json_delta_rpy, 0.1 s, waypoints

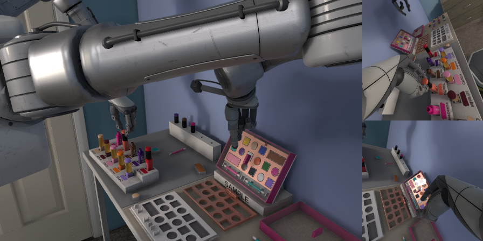R 525 -261 249, -1 0 -100, 92 39 -1, 14, tips 15 30 134, 16 72 136, 7 47 80, -11 43 71. L 527 236 117, 0 0 -100, -22 97 0, 7, tips 17 -39 134, 25 -68 136, 7 -58 133, -11 -47 60. Camera -79 -683 614, 64 66 -39, 71 -71 -3

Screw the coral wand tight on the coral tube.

{"right": {"position": {"x": -2.0, "y": 0.8, "z": 0.7}, "rotation": {"roll": 0.3, "pitch": -0.1, "yaw": 0.6}, "grip": 0.14, "thumb": {"thumb_x": -0.5, "thumb_y": -0.3, "thumb_z": 0.0}, "index": {"index_x": -0.6, "index_y": -1.6, "index_z": 0.0}, "middle": {"middle_x": -0.1, "middle_y": -0.1, "middle_z": -0.4}, "ring": {"ring_x": 0.0, "ring_y": 0.0, "ring_z": -0.3}}, "left": {"position": {"x": -0.6, "y": 0.1, "z": -0.1}, "rotation": {"roll": 0.1, "pitch": 0.0, "yaw": -1.2}, "grip": 0.00, "thumb": {"thumb_x": -1.3, "thumb_y": -14.1, "thumb_z": -5.4}, "index": {"index_x": -1.8, "index_y": 13.1, "index_z": -4.4}, "middle": {"middle_x": -0.2, "middle_y": -0.4, "middle_z": 0.1}, "ring": {"ring_x": 0.0, "ring_y": 0.6, "ring_z": 0.1}}}
